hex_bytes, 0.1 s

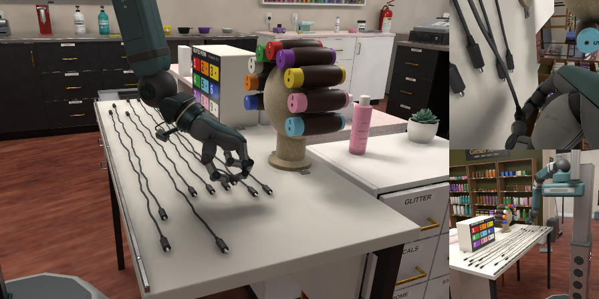R 25 315 641, 24 72 -64, 94 0 35, 2, tips 19 33 108, 19 55 109, 7 44 63. Camera 370, 1 36 93, 100 -2 0

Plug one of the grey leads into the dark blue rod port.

7747C27768117D574FFFF8007F380D80080D80D800800800
